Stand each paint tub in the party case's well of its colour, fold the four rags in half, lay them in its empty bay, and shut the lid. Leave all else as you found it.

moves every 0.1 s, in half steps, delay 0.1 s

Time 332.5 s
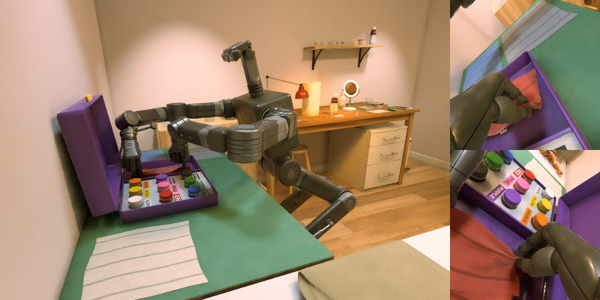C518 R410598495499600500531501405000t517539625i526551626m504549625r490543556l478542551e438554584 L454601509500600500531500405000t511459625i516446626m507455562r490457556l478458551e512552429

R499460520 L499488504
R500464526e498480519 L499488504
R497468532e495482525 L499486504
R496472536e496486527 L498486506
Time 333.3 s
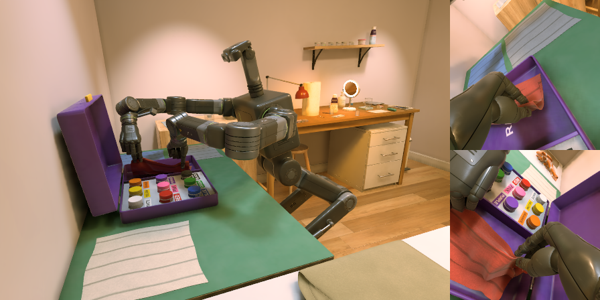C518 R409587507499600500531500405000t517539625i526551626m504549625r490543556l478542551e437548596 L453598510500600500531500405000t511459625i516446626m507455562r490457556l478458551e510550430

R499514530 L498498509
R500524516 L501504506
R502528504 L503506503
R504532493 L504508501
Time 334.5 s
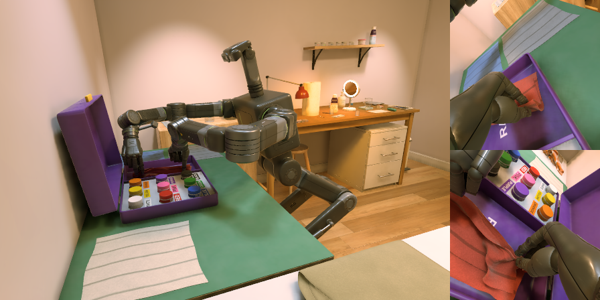C518 R408602504499600500531500405000t517539625i526551626m504549625r490543556l478542551e437557593 L454602510500600500531500405000t511459625i516446626m507455562r490457556l478458551e511553429

R501500498 Lt505484495i503516494
Lt505482494i503518493
Lt505480493i503520492
Lt505478492i503522491
Lt506476491i504524489
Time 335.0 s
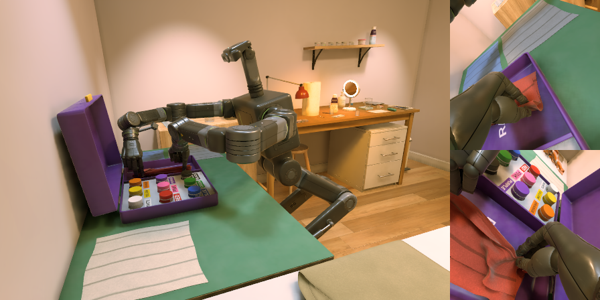C518 R408603504499600500531501405000t517539625i526551626m504549625r490543556l478542551e437556592 L454602510500600500531500405000t512458625i518447626m507455562r490457556l478458551e511553429

Lt505475491i503525489
hold
Lt506475490
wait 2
R503498500
R504498495 L502502501
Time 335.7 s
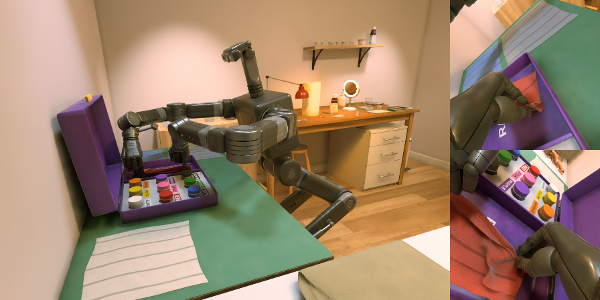C518 R409603503499600500531500405000t517539625i526551626m504549625r490543556l478542551e437556592 L454602510500600500531500405000t511459625i516447626m507455562r490457556l478458551e511553429

R505498491
R505500488 L502504501
R505500488
R503498490
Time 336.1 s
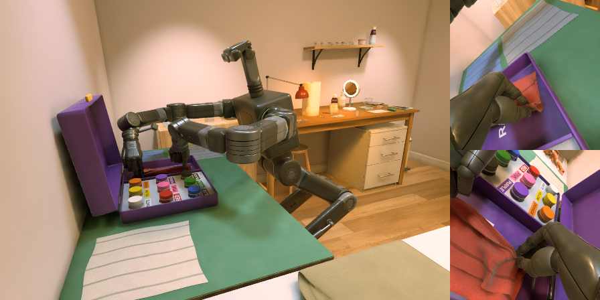C518 R409603501499600500531501405000t517539625i526551626m504549625r490543556l478542551e437557590 L454603510500600500531500405000t511459625i516447626m507455562r490457556l478458551e511553429

hold
hold
R502498501
hold
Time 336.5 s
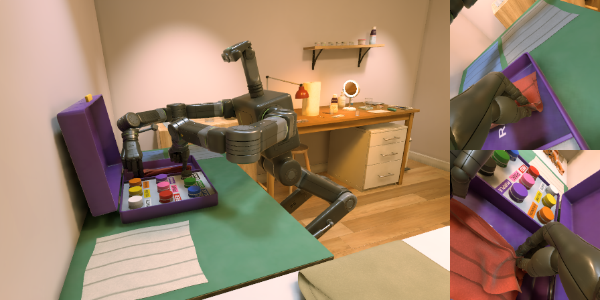C518 R409603500499600500531500405000t517539625i526551626m504549625r490543556l478542551e437557589 L454603510500600500531500405000t511459625i516447626m507455562r490457556l478458551e511553429

hold
R504498498t501525489i494488495m501490494 L503504497t506476491i504523490
R504496495t500514494i497496498m502499497r500499502l501499502 L504504495t505487496i502512495m500501504r500501502l500500502
R504496493t499497498i499509500m502512499r500499504l501497504 L504502493t504505499i499492500m500501508r500501503l500501503
R502496494t498487500i500511499m501516500r500498508l501498507 L504502493t504516499i498483500m500500508r500501506l500501506
R504496495t498484500i500516499m500519501 L502500494t505518499i499484499m500500506r500501505l500502504
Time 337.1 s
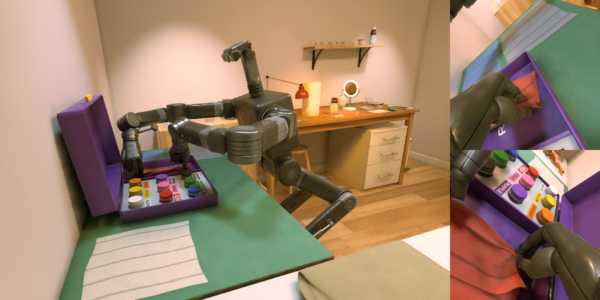C518 R410603499499600500531501405006t516537624i524557626m506558624r490541560l479539555e437557588 L454603509500600500531500405000t514462625i516441626m507456569r490458559l478459554e512554428

R504496495i499512500m500512501l500500504 L503498497m500499503l500501503
R504496495t500495500m500505500r500500502 L504496498t500505500i500497500m500500502r500500502l500500502
R504496495t500499500i500501500r500500502 L505496497m500500502r500500502l501500502
R504496495m500499500l500500501 L504496495i500502500
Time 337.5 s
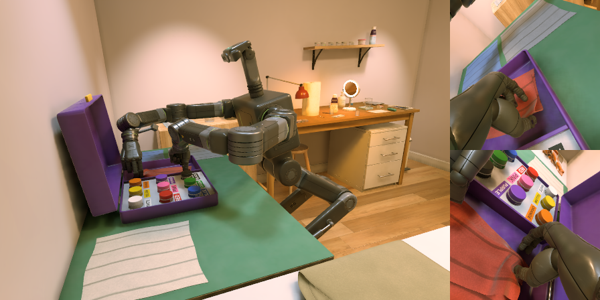C518 R410602497499600500531501405029t515525624i523569626m506569625r490540565l479539559e438556587 L455603508500600500531500405017t515476624i515430626m507456573r490459563l478460557e513554428

R505496494 L504498495r500500502
R504498495 L503498497m500501501l500500501
R504498495 L503498497
Lr500501501
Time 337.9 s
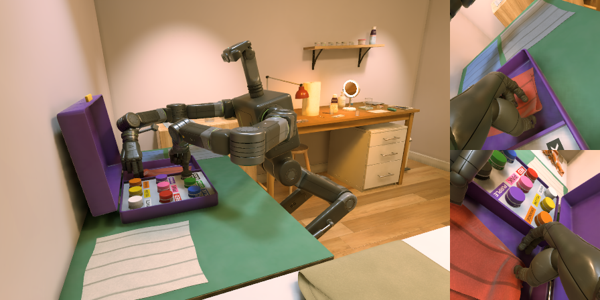C518 R411602496499600500531501405029t515525624i524568625m506569625r490540566l478539560e438556585 L455603506500600500531500405016t515475624i515432625m507456574r490459565l478460559e514554427

Ll500501501
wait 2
R501492506497500497500 L502488501e499490502
R501490508494500498500 L503478503
R498488512493500496500 L500466503
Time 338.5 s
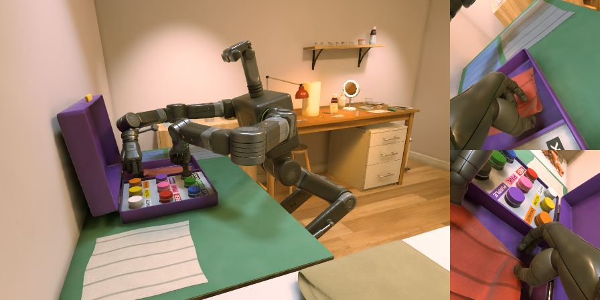C518 R411602496500600499531499405029t515525624i524568625m506569625r490540566l478539560e438557586 L455602506500600500531500405016t515475624i515432625m507457574r490460566l478461560e514552427

R497488513493500496500 L502460504
R492490519490500497500 L499454504
R488494527490500497500 L499454504
R486498530490500497500 L498450509
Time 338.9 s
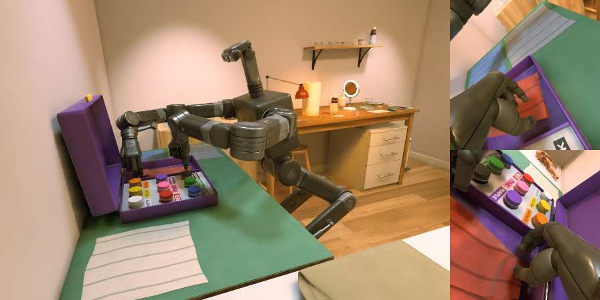C518 R409600498502600493531492405029t515525624i524568625m506569625r490540566l478539560e437558591 L455594506500600500531500405016t515475624i515432625m507457574r490460566l478461560e514549428

R486498530490500497500 L495444512e490470510
R491500524 L494444513
R494504516496500499500e498504512 L494448513
R499508507 L494460511
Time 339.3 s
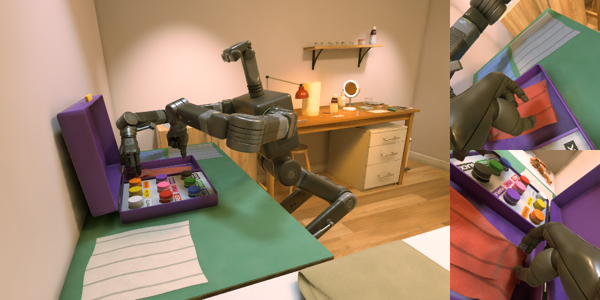C518 R407600503504599487530487406029t515525624i524568625m506569625r490540566l478539560e436561596 L454583509500600500531500405016t515475624i515432625m507457574r490460566l478461560e512543430

R499508504 L496470507
R502508501
R500508503
R502508501 L502498501
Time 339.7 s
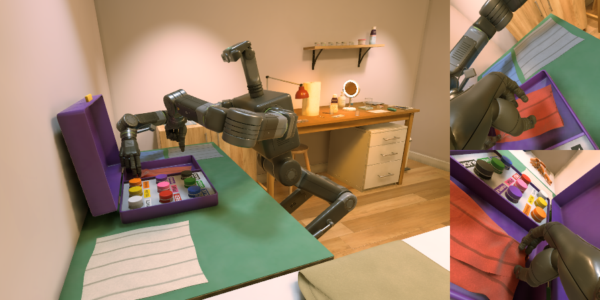C518 R406602504504599487530486406029t515525624i524568625m506569625r490540566l478539560e436562597 L453578510500600500531500405016t515475624i515432625m507457574r490460566l478461560e511542431

R502508501
hold
hold
hold
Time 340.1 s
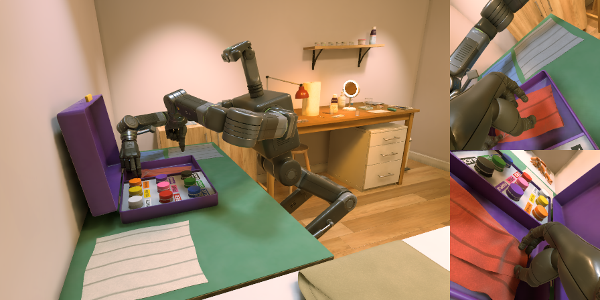C518 R406604504504599487530486406028t515525624i524568625m506569625r490540566l478539560e436562596 L453578510500600500531500405016t515475624i515432625m507457574r490460566l478461560e511542431

R501500506
R500500510t500501500
R499500514
R499498514
R500498513t499498501
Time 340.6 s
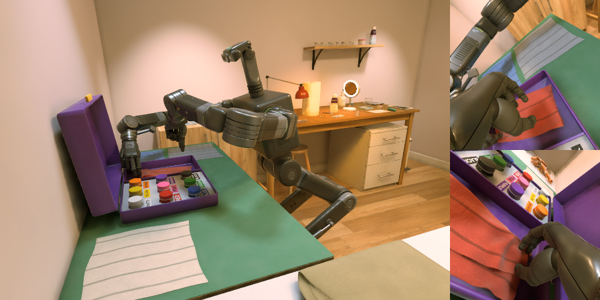C518 R406604506504599487530486406026t515528624i524568625m506569625r490540566l478539560e436562598 L453578509500600500531500405016t515475624i515432625m507457574r490460566l478461560e511542431

R500498513t499497501
Rt499497501
Rt500496501
hold
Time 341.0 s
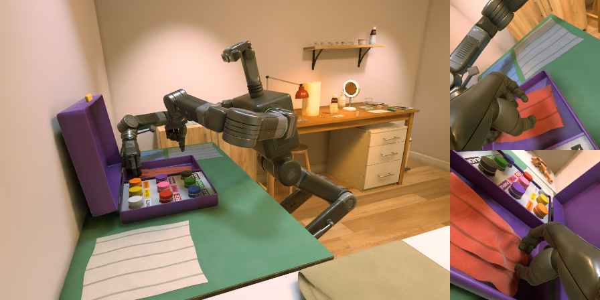C518 R405604507504599487530486406026t515527624i524568625m506569625r490540566l478539560e436563599 L453578509500600500531500405016t515475624i515432625m507457574r490460566l478461560e511542431

Rt500496500
Rt500495500
R501500506
R500500510
R498498512
R498498512
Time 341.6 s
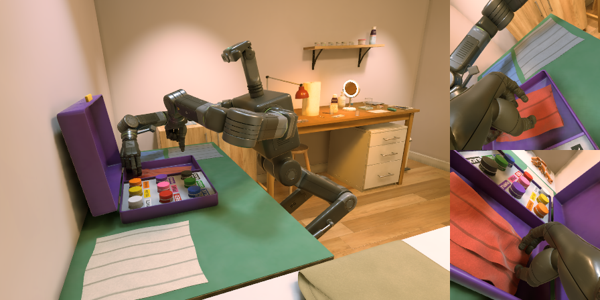C518 R405604508504599487530486406027t515526624i524568625m506569625r490540566l478539560e436563600 L453578509500600500531500405016t515475624i515432625m507457574r490460566l478461560e511542431

R500498513t500496501
R500498513t500496501
R500498513
R498500512
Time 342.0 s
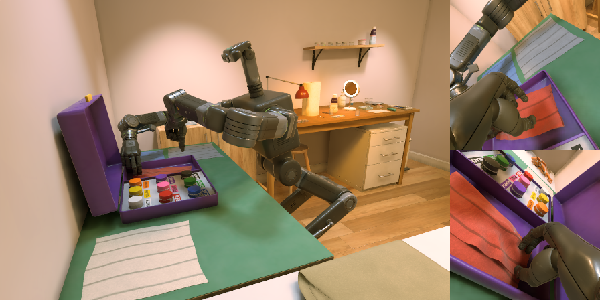C518 R405604510504599487530486406029t515524625i524568625m506569625r490540566l478539560e436563602 L453578509500600500531500405016t515475624i515432625m507457574r490460566l478461560e511542431

R500500510
hold
Rt500498501
hold
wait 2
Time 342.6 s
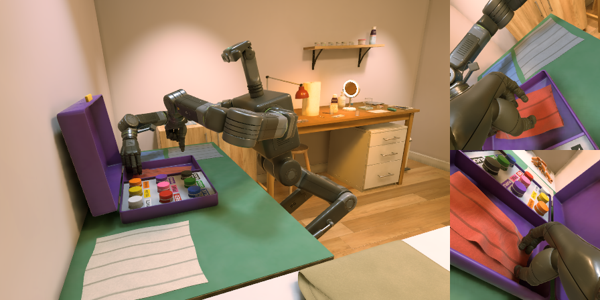C518 R404604511504599487530486406028t515525625i524568625m506569625r490540566l478539560e436563603 L453578509500600500531500405016t515475624i515432625m507457574r490460566l478461560e511542431

R502492501t501497500
R501486498503500500500
R503478497504500501500
R504476495504500501500t500502499
R505472497504500501500e500476487
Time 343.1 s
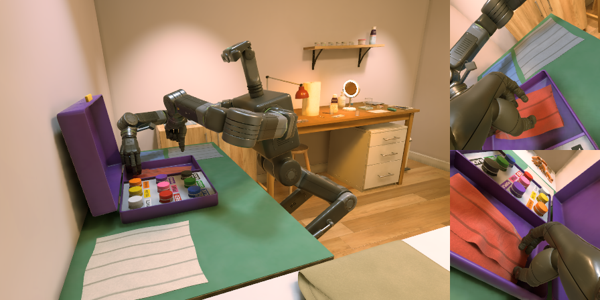C518 R404601511504599489530488405031t516522625i524568625m506569625r490540566l478539560e436561601 L453578510500600500531500405016t515475624i515432625m507457574r490460566l478461560e511542431

R504470498506500502500
R503460500507500504500
R503452500507500504500
R503444500507500504500
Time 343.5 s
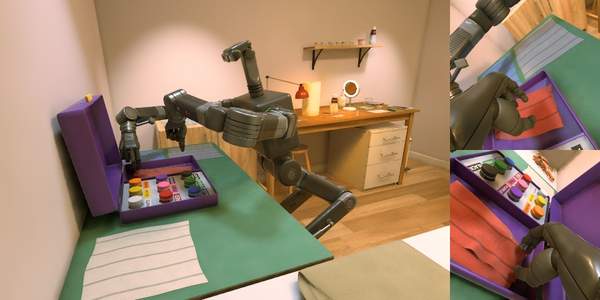C518 R405594511502600493531493405029t516525624i524568625m506569625r490540566l478539560e436554599 L453578510500600500531500405016t515475624i515432625m507457574r490460566l478461560e511542431

R502442504509500502500
R501444508506500502500
R501448508504500501500
R501460508504500501500e503472490
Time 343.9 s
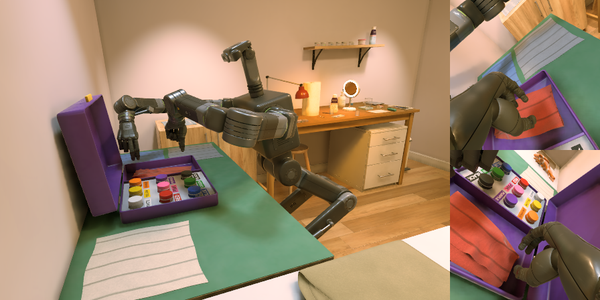C518 R404583511501600498530498405029t516525624i524568625m506569625r490540566l478539560e436548597 L453578509500600500531500405016t515475624i515432625m507457574r490460566l478461560e511542431

R501470506e505478491
hold
hold
hold
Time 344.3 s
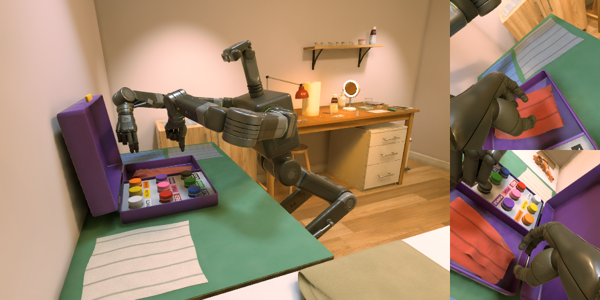C518 R404578512500600500531500405029t516525624i524568625m506569625r490540566l478539560e437545596 L453578509500600500531500405016t515475624i515432625m507457574r490460566l478461560e511542431

R502498501
hold
Lt500501500i500498500
Lt500508502i500489502m499499510
Lt500522502i502477502m498486535
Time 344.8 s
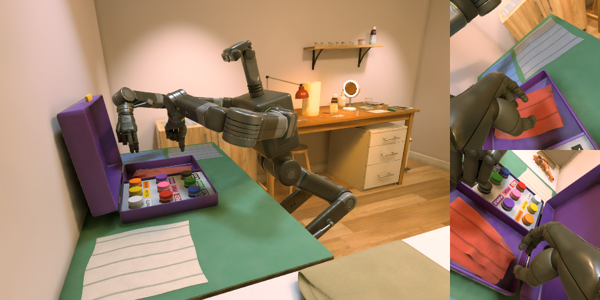C518 R404578512501600500531500405029t516525624i524568625m506569625r490540566l478539560e437545596 L453578509500600500531500405017t515475625i515431625m507457574r490460566l478461560e511542431

Lt500531499i506469499m497459547
Lt500529497i506475498m499442539
Li506484497m502457519
Lm502475502
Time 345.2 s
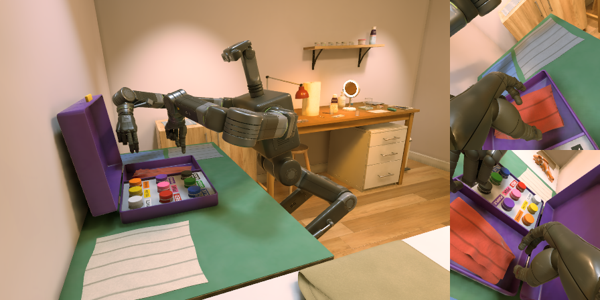C518 R404579512501600500531500405029t516525624i524568625m506569625r490540566l478539560e437545596 L453578509500600500531500405087t515507624i521399625m504412625r490460566l478461560e511542431

Lm502488499
Li501500500
hold
Lm500499500
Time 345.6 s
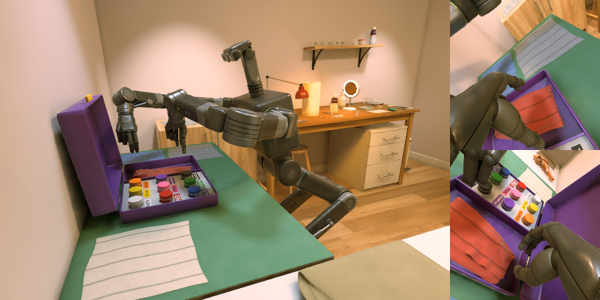C518 R404579512501600500531500405029t516525624i524568625m506569625r490540566l478539560e437545596 L453578509500600500531500405096t515512623i524394624m507394625r490460566l478461560e511542431

R501498506t499494500i500506500m500506500 L499498507t500490501i500505501m500507500
R498498512t499488500i500512500m500512500 L494498516t500484501i500511501m500512500
R492500522t500484500i500516500m500516500 L485500531t500485501i500513501m500512500
R488502534t500488500 L476502548t500488500i500511500m500512500
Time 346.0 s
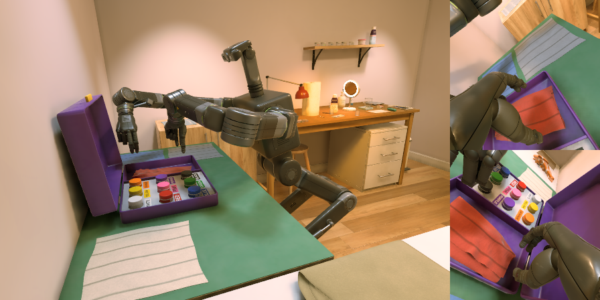C518 R403579514500600500531500405049t515515624i524579625m506579625r490540566l478539560e437545598 L451578512500600500531500405078t515498624i524405626m506404625r490460566l478461560e508541433

R483502546 L466504563t500494500i500510500m500511500
R480502556 L459504578t500492500i500501500m500503500e437490554
R476502561 L453504588502500501500t501483499i500506500m500507499r500500498l501499498e434490565
R474504564497500500500 L451504594t500499500i500499500m500501500r499500500l501500500e433496572
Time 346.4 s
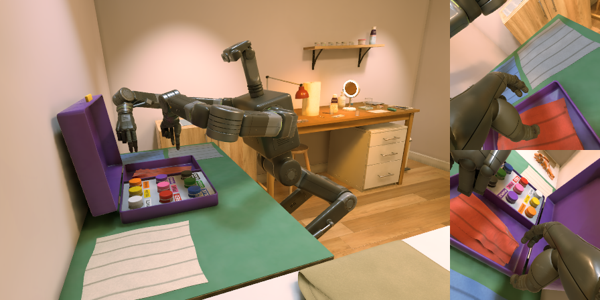C518 R399580525501600500530500405062t515508624i524585625m506585625r490540566l478539560e436547605 L443580527500600500531500405060t515488624i524412626m506412625r490460566l478461559e495539443

R469506566 L451508594t500495500i500505500m500506500r500500499l501500499e435500579
R464516566 L452516593500502503500t499509501i500501500m500499501r500500501l500500501e440504583
R454520566 L452520590t500506500e446506585
R447526565 L454528587502500501500m500498500e451514584
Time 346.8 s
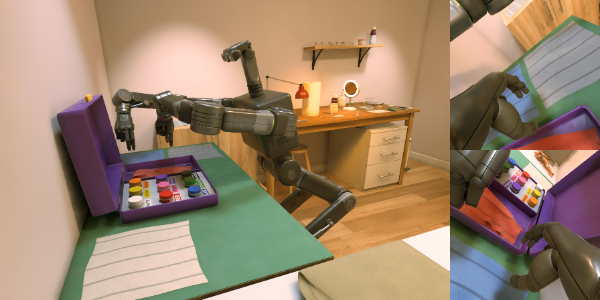C518 R391583538500600498531498405062t515508624i524585625m506585625r490540566l478539560e436549611 L432583547500600500530500405059t515489625i524415626m506415626r490460566l479461559e483539460

R446528559 L459530578
R453524547 L465526565
R466518535 L476518548
R478510523 L485512531
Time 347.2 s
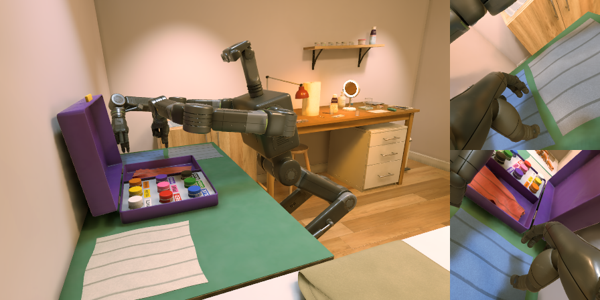C518 R381588548501600498531498405062t515508624i524585625m506585625r490540566l478539560e436551609 L425588560500600501530501405062t515492624i524415626m506415625r490460566l479461560e477542472

R487506515 L492506519
hold
hold
hold
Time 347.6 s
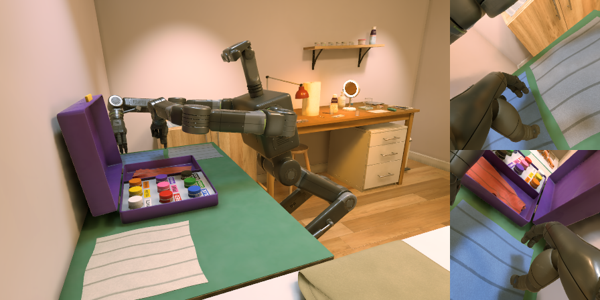C518 R378590551501600498531498405062t515508624i524585625m506585625r490540566l478539560e436551606 L423590564500600501530501405062t515492624i524415626m506415625r490460566l479461560e475544477

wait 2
R504496498 L503498497
R505496497
L504496495
L503496497
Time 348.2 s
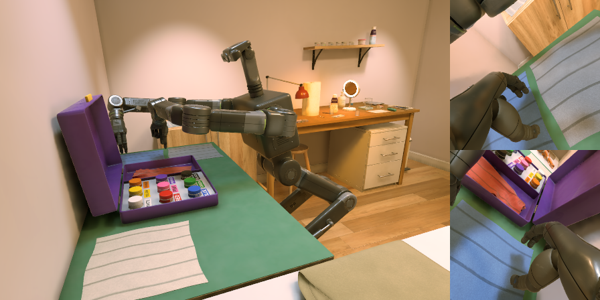C518 R378589550500600499531498405062t515508624i524585625m506585625r490540566l478539560e436551606 L423590563500600501530501405062t515492624i524415626m506415625r490460566l479461560e475544477

hold
hold
B501499500
B506492499
B513481497
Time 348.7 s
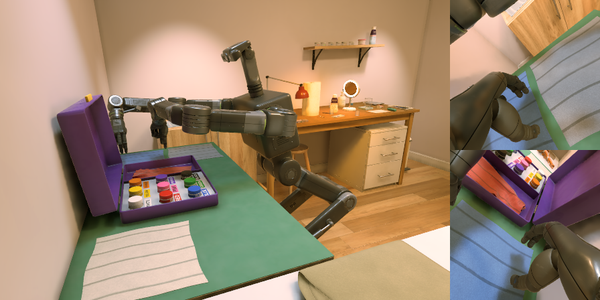C518 R378589551500600499531499405062t515508624i524585625m506585625r490540566l478539560e435551607 L423589563500600501530501405062t515492624i524415626m506415625r490460566l479461560e474544478

B520472496
B521470496
B515479497
hold
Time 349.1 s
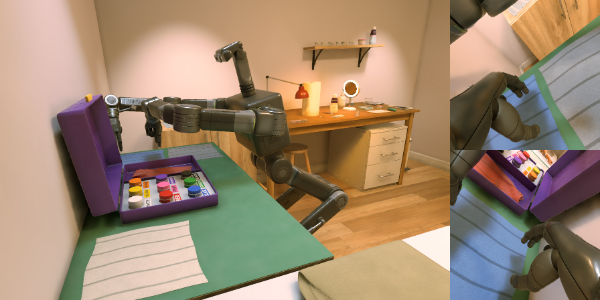C518 R366591561501600498529498404062t515508624i524585625m506585625r490540566l478539560e424551616 L411590574500600501529501404062t515492624i524415626m506415625r490460566l479461560e462544487

hold
hold
hold
hold
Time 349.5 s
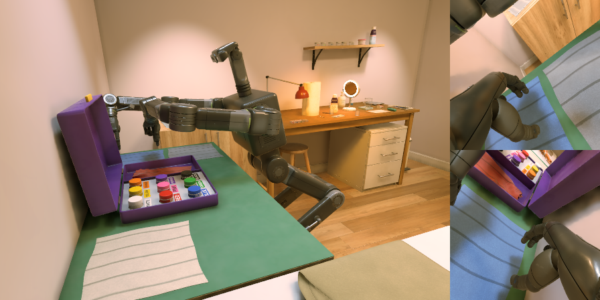C518 R367588560500600499530499405062t515508624i524585625m506585625r490540566l478539560e424551616 L412589573499600501529502404062t515492624i524415626m506415625r490460566l479461560e462544486

hold
hold
hold
hold
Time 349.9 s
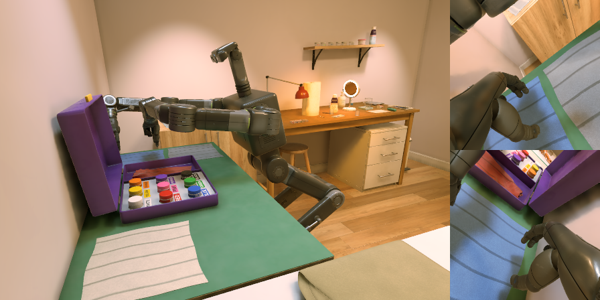C518 R366590561501600498529498404062t515508624i524585625m506585625r490540566l478539560e424551616 L411590574500600501529501404062t515492624i524415626m506415625r490460566l479461560e462544487

hold
R503508497 L501508498
R502518494 L501520498
R499532492500498500500 L499534494
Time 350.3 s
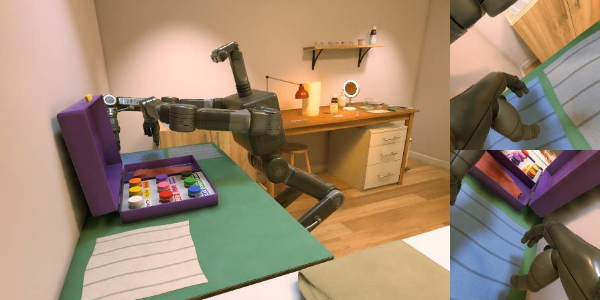C518 R366591561500600498529498404062t515508624i524585625m506585625r490540566l478539560e424552615 L411591574500600501529501404062t515492624i524415626m506415625r490460566l479461560e462545487

R498542490 L499542492500498500500
R499544489 L501542493
R501536493 L501536496502498501500
R503526497 L501526498
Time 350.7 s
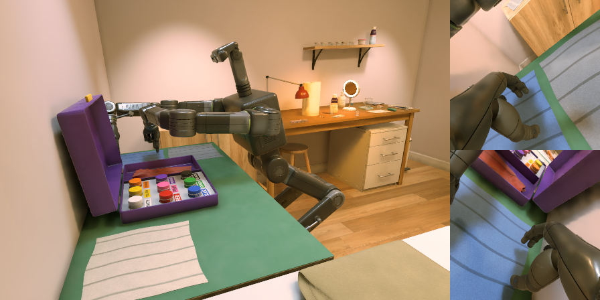C518 R365598559501600498530498405062t515508624i524585625m506585625r490540566l478539560e424555612 L410598572500600501530501405062t515492624i524415626m506415625r490460566l479461560e462549486

R504516498 L503518497
R504512498 L503512500
R504512498 L503510500e499504504
R504510498 L501510498e499502504
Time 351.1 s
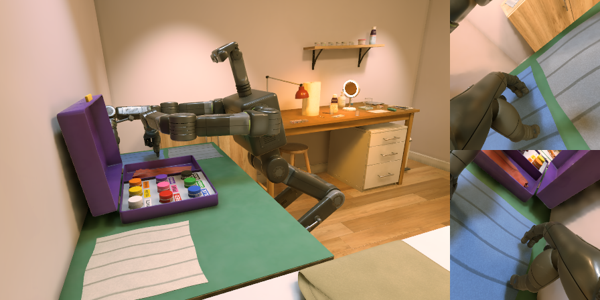C518 R364604559501600498530498405062t515508624i524585625m506585625r490540566l478539560e424558610 L410604572499600502531502405062t515492624i524415626m506415625r490460566l479461560e462552485

R506508499 L501510498
R506510499 L503512500
R504510501 L503510500
hold
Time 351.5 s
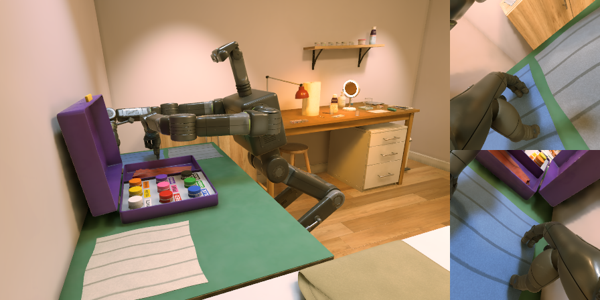C518 R364606559501600498530498405062t515508624i524585625m506585625r490540566l478539560e424559610 L410606572499600501531502405062t515492624i524415626m506415625r490460566l479461560e462553485

R506500499
hold
hold
Rt501508500i499494500m500494500 Lt500493500i500505500m500506500
Rt500513500i499489500m500489500 Lt500488500i500510500m500511500
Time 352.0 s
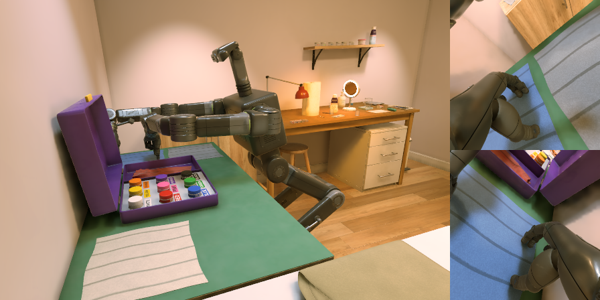C518 R364606559500600499530499405061t515508624i524584625m506585625r490540566l478539560e424559610 L410606572499600501531501405061t515491624i524416626m506415625r490460566l479461560e462553486

Rt500514500i500488500m500488500 Lt500487500i500511500m500512500
Rt500503500i500488500m500488500 Lt500488500i500512500m500512500
Rt501498500i500488500m500488500 Lt500489500i500513500m500512500
R505502497498498499500t501507499i500497499m500498499 Lt501500500i500507500m500504500
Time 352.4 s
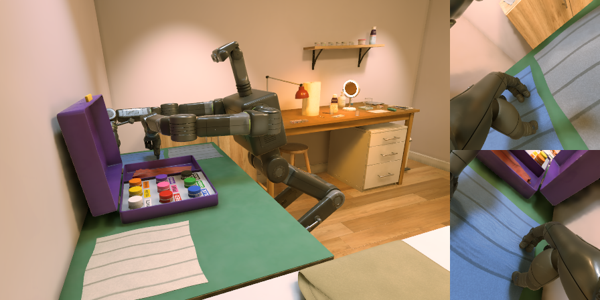C518 R364606559500600499530499405041t514513624i524569626m506570625r490540566l478539560e424559610 L410606572499600501531501405039t515483625i524427626m506431625r490460566l479461560e462553486

Rt502524496i499493498m500493497r500500498l501500498 Lt501485497i499509498m500506498r500500499l500500499
Rt503539490i498488495m499487494r500500497 Lt503470492i498516495m499512495r500500497l500500497
Rt504540488i498485495m499485494l501500497 Lt504461486i498520493m499517493l501500497
Rt503526490i499486496m500487496r500500497 Lt503470488i498516494m499514494r500500497
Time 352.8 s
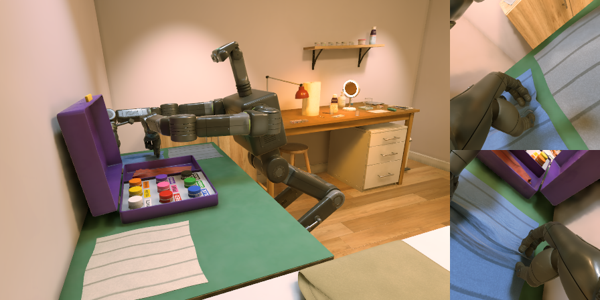C518 R364607559501600498531498405001t516542618i522559622m505558621r490540564l479539558e424559609 L410607572499600502531502405001t517458619i522442623m506443621r490460563l479461557e462553486

Rt502515494i499488497m500491498r500500497l500500498 L504498498t502484493i499511497m500510497r500500497l501499498
Ri499487497m500491498l500500498 Lt502488495i499510497m500508498l501499498
Rt501512496i498488497m499492498r500500497l500500498 Lt501491497i499510498m500507499r500500497l500500498
Rt500507498i499490498m500494499l500501498 Lt500494499i499508499m500505499r500500497l500500498
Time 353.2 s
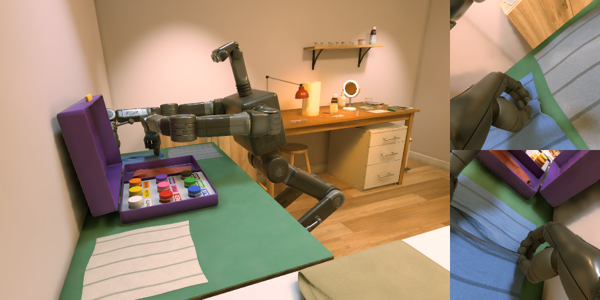C518 R365606558501600498531498405000t517543619i523558624m506555622r490540561l479540555e424559609 L410606572499600502531502405000t517457619i523442624m506445622r490460561l479460555e462553485

Rt499502500i499492499m500496500r500501497l500501498 Lt500499501i499506500m500503500l500500498
Rt499500501i499494499m500497500r500501497l500501498 Lt499501501i500505499r500499497l500499498
Rt499498501i499495499m500498500l500501498 Lt499502501i500504499m500502500l500499498
Rt499497502m500499501r500501498 Lt499503502i500503500m500501501
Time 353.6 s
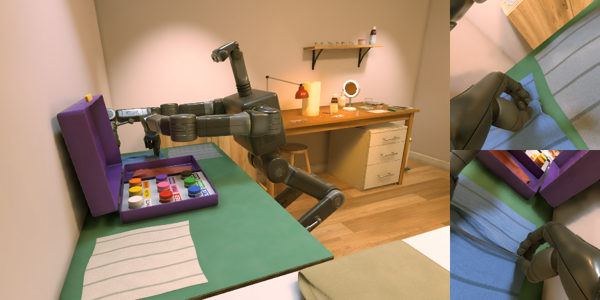C518 R365606559501600498531498405000t517540621i523556625m506554623r490541557l478541552e425559609 L410606572499600502531502405000t516460621i523444625m506446623r490459557l479459552e462553486

Rt499497502i500497500m500500501r499502500 Lt499503502i500502500m500500501r499498500l500499500
Rt499497502i500499500m500501501r499501501l500500501 Lt500504502i500501500r499499502l500500502
Rr500500503l501499502 Lt500502501r500500503
Rr500499504l501499503 Lr500501504l501501503
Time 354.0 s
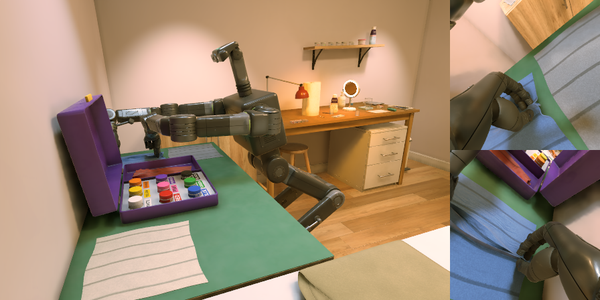C518 R365606559501600498531498405003t516536624i523554625m506555624r490542558l478541553e424559609 L410607572499600502531502405004t515464624i523445625m506446624r490458559l478459553e462553485

Rt499498500i500499500r500499504l501499503 Lt500501500r500501503l501501503
Rr500499503l500499503 Lr500500503
Rr500499503 Ll500501502
Rt499498501l500499502 Lm500500501r500500502l500501502
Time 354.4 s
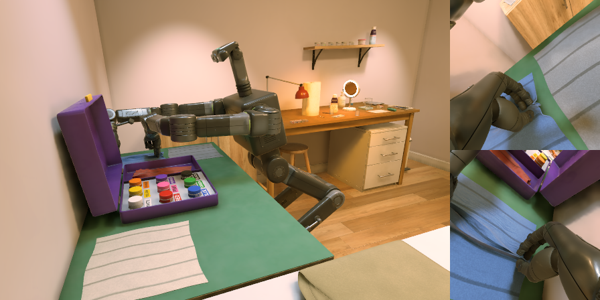C518 R365606559501600498531498405004t516535623i523554625m506555624r490540563l478539557e424559609 L410607572499600502531502405005t515465624i523444625m506446624r490459563l479461557e462553485

hold
Rr500500501 Lt500501500r500501502
hold
Rt499500500m500499500r500500501l501500501 Lt500499500i500501500r500500501
Rt500507498i499496499m500496499r500501500l501500500 Lt501492498i499504499m500503498r500500499
Rt501514495i498492497m500492497r500501498l500501498 Lt502484495i499508497m499507496r500500497l500499498
